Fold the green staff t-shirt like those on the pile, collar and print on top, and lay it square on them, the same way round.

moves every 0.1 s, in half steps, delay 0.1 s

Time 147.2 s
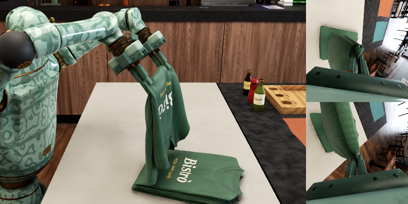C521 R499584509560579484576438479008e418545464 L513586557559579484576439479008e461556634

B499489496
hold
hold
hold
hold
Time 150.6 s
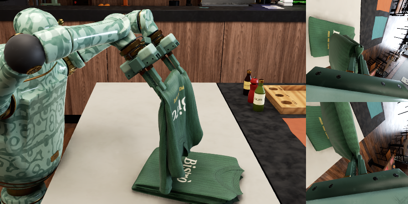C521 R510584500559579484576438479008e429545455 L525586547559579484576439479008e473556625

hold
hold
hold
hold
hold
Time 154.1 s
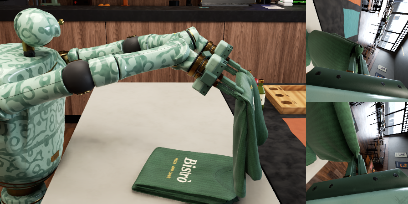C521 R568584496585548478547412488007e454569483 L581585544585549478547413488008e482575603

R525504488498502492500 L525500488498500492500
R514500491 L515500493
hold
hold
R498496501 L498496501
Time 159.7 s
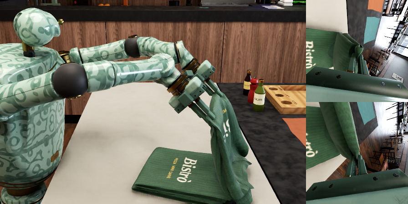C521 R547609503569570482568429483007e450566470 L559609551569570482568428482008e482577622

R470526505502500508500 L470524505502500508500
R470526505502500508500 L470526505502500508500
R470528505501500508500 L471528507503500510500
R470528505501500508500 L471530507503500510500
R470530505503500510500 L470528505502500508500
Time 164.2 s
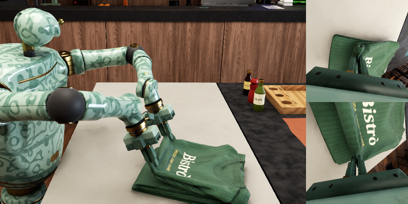C521 R504656511538592490589461477007e450579458 L516656560538592490589461477007e480589635

R485524505 L487522504502500506500
R489520504501500504500 L488520502
R490516503499500504500 L490516501501500504500
R494510502499500504500 L494510502
R496502501501500502500
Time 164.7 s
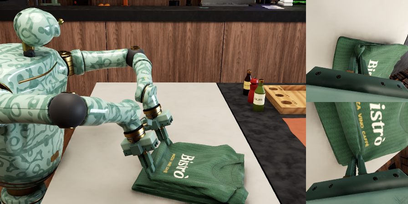C521 R501661512535593491590464477007e450582458 L514661560535593491590464476007e481592634

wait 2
L498498501
hold
R498500501 L498500501
R496508499499500498500 L496508501499500498500
R494516502 L494514502
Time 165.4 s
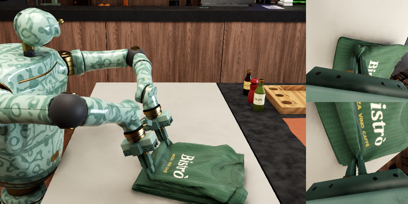C521 R501662512535593491590464477007e450582458 L514662561535593491590464476007e481592634

R494516502499500496500 L494516500499500496500
R494514502499500496503 L494512500499500496503
R492508501 L492508502
R492506501501500502510 L492506502501500502510
R492502501501500504500 L492504502501500504500
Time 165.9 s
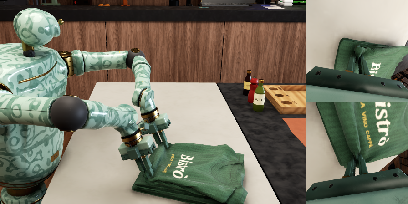C521 R499665513537592490590462477021e451584458 L512665561537593491590462477021e480594635

R492502502502500506511 L490502501502500506511
R490500503502500506500 L490500503
R489500504502500506511 L490500503501500504511
R486500502502500508500 L486500502501500508500
R486498502503500510512 L484498503502500512512
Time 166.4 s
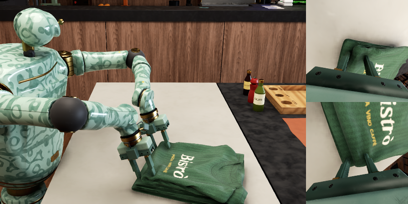C521 R497665513532595492592467476043e451584458 L510665562532594492591467476043e480594635

R484498503502500512500 L484498503502500514500
R485498505502500512511 L484498503504500513511
R487498504504500511500 L489498504504500511500
R490496503504500511503 L490496503504500511503
R494488500503500510500 L494488500501500510500
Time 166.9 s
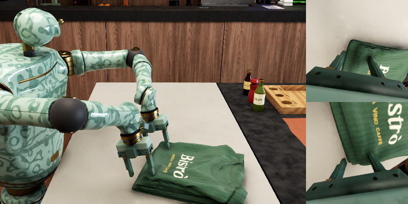C521 R494665514522597495594478475069e450585458 L507665563521598495594478475069e481592634

R498478501501500508503 L498478501502500506503
R500468500 L498468501501500504500
R500460500501500504500 L498460501501500504500
R499458498 L500456500501500504500
R501456497501500502504 L502456499501500502504
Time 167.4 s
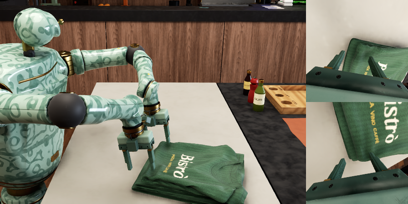C521 R494657514517598496595482475072e449580457 L506657563517598496595482475072e480588634

R504454499 L506454498
R508450499 L508450499
R510450497 L510450497
R511448496500500500504 L511446496500500500504
R513444496 L513444496
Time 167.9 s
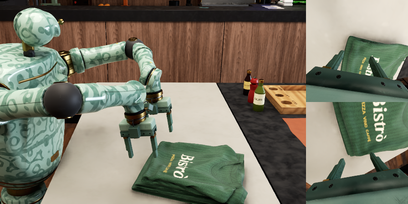C521 R496644513517599496595483475080e448573457 L509644562517599495595483475080e480581634

R514444498 L513444496
R508464498 L508464498
R502486499 L502486499
hold
hold
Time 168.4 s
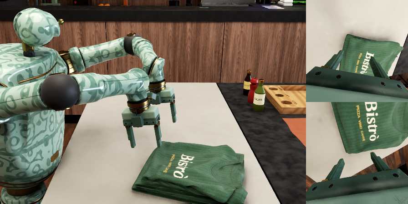C521 R498637513516599496595483475080e447569458 L511637561517599495595483475080e479577633

R518500484499500496492 L525498505499500496492
R536500469498500492484 L551498509498500492483
R548502461497500490500 L566500510499500490500
R546502462497500490491 L564502509499500490492
R545500462497500490500 L562502509497500490500
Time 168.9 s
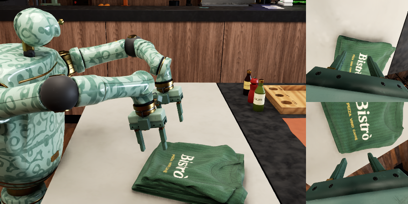C521 R507637506522597494594477476055e446570456 L523637563522597494594477475055e480580632

R543500465498500488492 L560500510497500490492
R544500467498500488500 L558500511499500490500e504510492
R544502467497500490492 L557500509498500488491e505508490
R544502467497500490500 L557502507496500489500e504512492
R543502469497500490491 L554502505497500490492e505514488
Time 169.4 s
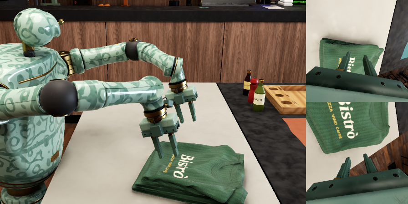C521 R518638497530595492592469476039e447573456 L538637565530595492592469476038e481583630

R541500470497502490500 L552502504497500490500e506512485
R541502470497500490497 L552502504498500488496
R539504472499500490500 L551506502498500488500
R539506472498500488496 L551506500497500490497
R538510473496500489500 L547510502497500490500
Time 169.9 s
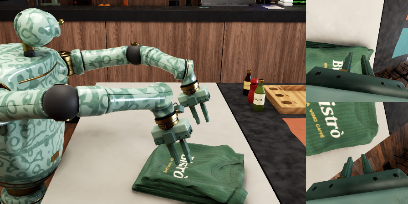C521 R529639489538592490589460477023e448576456 L552639566538592490589461476023e483587625

R538516475497500490497 L545514502497500490496
R538518475499500490500 L545518502496500489500
R536522476499500490496 L545522502498498488497
R536522476497500490500 L544524500499500490500
R535526478497500490496 L542524501497500490496
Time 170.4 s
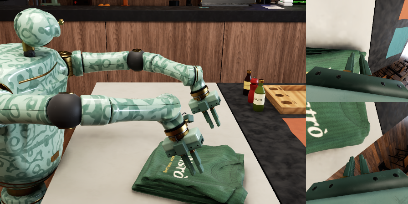C521 R539644483546588488585453478016e450583457 L564644566546588488585453477016e484593620

R535526478496500489500 L540526502497500490500
R532526481497500490500 L536526501497500490500
R520516489498500494500 L521516500
L507504502499500496500
hold
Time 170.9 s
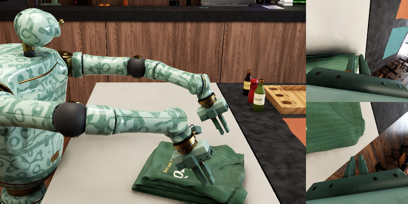C521 R546649479551585486582447479012e452588460 L572649567551585486582448478012e484597615

L498498501
hold
hold
R502522499 L499520498
R506544498 L504540499
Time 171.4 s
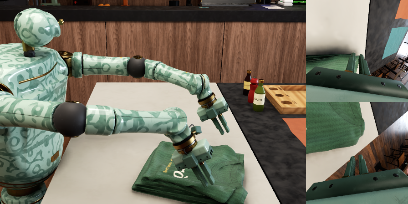C521 R546650479551585486582447479012e452589460 L572650567551585486582447479012e484598615

R508556499 L506552498
R508552499 L506548498
R504544501 L503542495
R504538501 L501536496
R506528500 L501524496
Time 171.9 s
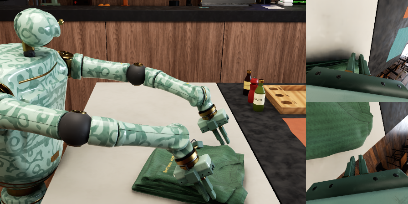C521 R548664479551585486582447479012e454598464 L573663566551585486582447478012e484605610

R504518501 L501516496
R505506503 L501506496
R504500505 L498502492
R502498508 L497500490
R504500511 L496498489
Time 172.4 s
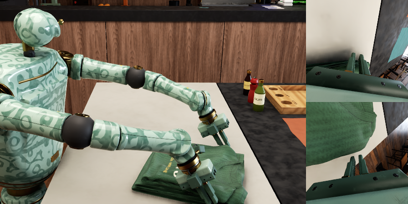C521 R550666479551585486582447479012e455600466 L574665564551585486582447479012e484606607

R503500516 L496498487
R504498518 L495498485
R504496520 L493498483
R502498520 L493498483
R502498520 L495498485
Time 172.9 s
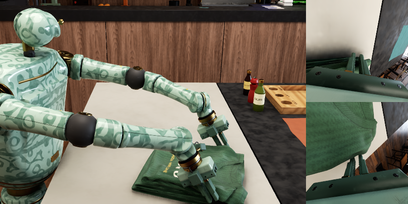C521 R551666484551585486582447479012e456601471 L572665560551585486582447479012e484606605

R502498518 L496498487
R501498516 L496498489e499492492
R501500515 L494498489
R501500510 L496498493
R501498508502500499500 L496500495
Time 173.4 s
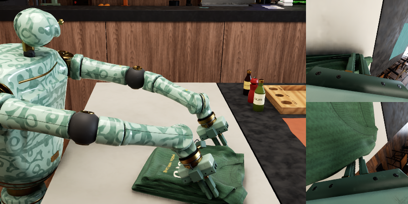C521 R551666488551585486582447479012e457601474 L571665557551585486582447479012e484605603

L499500498
hold
hold
R498498501
R496498493 L500498506
R494496483 L502496514
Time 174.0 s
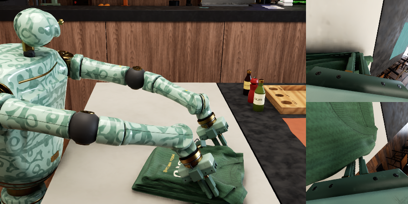C521 R551666488551585487582447479012e457601473 L572665557551585486582447479012e484605603

R492494469 L504494524
R490492463 L505492530
R489490466 L504490532
R486486477 L502488527
R486480488501500502500 L499484521501500502500
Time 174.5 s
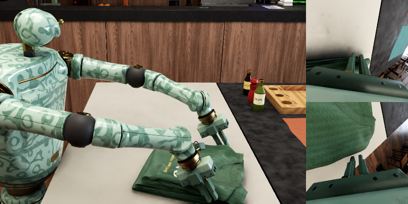C521 R549665481551585487582447479012e454598465 L573664563551585486582447479012e484605609

R485472494501500504500 L494476515501500504500
R485462501501500504500 L490464509501500504500
R484452501499500504500 L488454508501500504500
R480444504500500506500 L483444507501500504500
R480442504 L480442504502500506500
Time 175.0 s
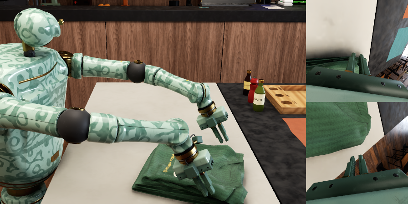C521 R546656480549586487584450479012e453591461 L571656567549586487584450478012e484599614

R489462504501500504500 L486462502
R496484501
hold
hold
R483474506501500502512 L485474494501500502512
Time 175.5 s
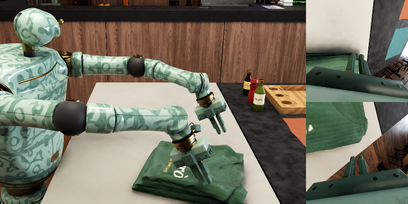C521 R544649480546588488585452478012e452587460 L569649567547588488585452478012e484597616

R467450509502500506524 L474450490502500506523e500466506
R459438509502500508500 L467438490502500508500e499458504
R457442510503500510511 L465444490501500510512e499462503
R459446511503500510500 L467448490501500510500
R458448512501500510511 L467450490503500510511
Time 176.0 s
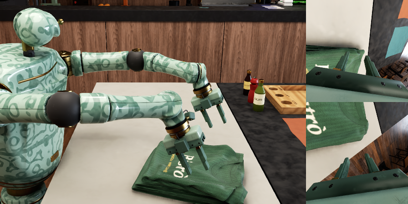C521 R536637482542590489587457477047e448577456 L562638565541590489587457477047e484588617

R455448510501500508500 L467448488502500508500
R455452510502500508512 L465450488502500508512
R454456513503500510500 L465452488503500510500
R453458511503500510508 L465456488501500510508
R453460511501500510500 L465458488501500510500
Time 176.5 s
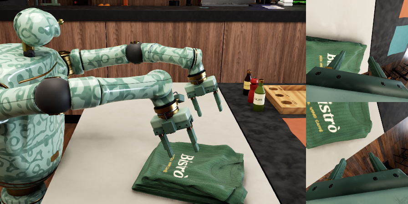C521 R524625486535593491590464476078e443568452 L554625562534593491590464476078e483580617

R453462511501500510508 L463460489503500510508
R452464514503500510500 L462460487503500510500
R450466514503500510508 L462462487503500510508
R449468512501500510500 L462462487503500510500
R447470513501500510508 L460464488503500510508
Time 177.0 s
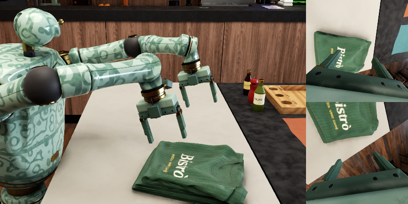C521 R512616489527596493593472476094e438561450 L544615558527596493593473475094e482574615

R446470513503500510500 L460466488501500510500
R446472513503500510508 L460468488501500510508
R446476513503500510500 L460470488503500510500
R448480515501500510500 L462472487502500508500
R467488509 L474484492502500506500
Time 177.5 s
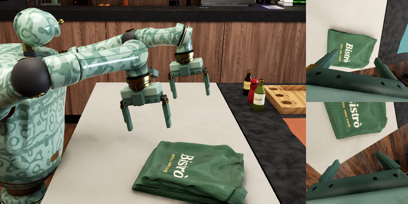C521 R498609492519598495595481475110e433556447 L534607555518598496595481475110e480568613

hold
R498498501501500502500
hold
hold
hold
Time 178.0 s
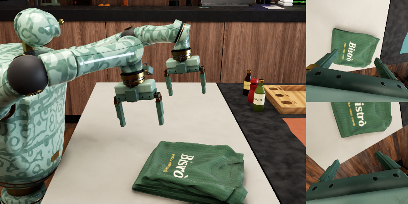C521 R495608493516599495595483475110e432556447 L532606554517599496595483475110e480567613

hold
R500500500
hold
hold
hold
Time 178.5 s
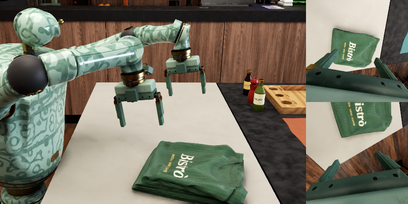C521 R495608493516599495595483475110e432556447 L532606554517599496595483475110e480567613

hold
hold
hold
hold
hold
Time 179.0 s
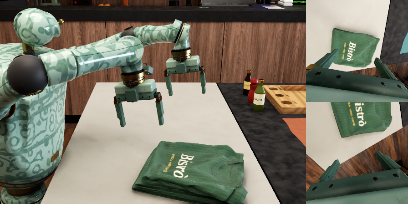C521 R495608493516599495595483475110e432556447 L532606554517599496595483475110e480567613

done
